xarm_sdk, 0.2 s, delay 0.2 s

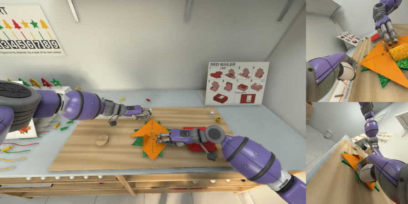R 427 -83 4, 10 35 -93, 22 90 37, 16, tips 27 78 96, 24 108 123, 6 110 124, -10 40 66. L 580 69 17, 13 -31 -94, -35 88 -33, 13, tips 27 -78 96, 24 -106 124, 7 -106 125, -10 -40 66. Base. Head 0 41. Camera 173 0 513, 76 0 -65, 0 -100 0
right.set_servo_cartesian([426.8, -82.8, 4.4, 158.4, 1.0, 166.2])
right.set_gripper_position(137)
right.move_thumb(27.2, 78.5, 96.0)
right.move_index(24.0, 108.3, 123.0)
right.move_middle(6.2, 109.7, 123.9)
right.move_ring(-10.3, 40.4, 66.0)
left.set_servo_cartesian([580.3, 69.0, 17.2, -160.5, 0.5, -158.3])
left.set_gripper_position(112)
left.move_thumb(27.0, -78.4, 96.0)
left.move_index(23.6, -106.0, 124.2)
left.move_middle(6.6, -106.1, 125.3)
left.move_ring(-9.8, -40.1, 65.5)
base.move(0.0, 0.0, 0.0)
head.move(0.1, 40.8)

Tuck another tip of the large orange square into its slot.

right.set_servo_cartesian([425.9, -83.6, -1.5, 160.0, 0.7, 166.4])
right.set_gripper_position(3)
right.move_thumb(27.2, 78.6, 95.9)
right.move_index(23.6, 107.4, 123.9)
right.move_middle(5.4, 101.7, 125.9)
right.move_ring(-10.5, 40.4, 66.6)
left.set_servo_cartesian([570.7, 68.7, 6.0, -161.3, -0.4, -158.4])
left.set_gripper_position(109)
left.move_thumb(27.0, -78.5, 95.9)
left.move_index(24.0, -105.1, 124.8)
left.move_ring(-9.8, -40.2, 65.1)
base.move(-0.1, -0.1, 0.0)
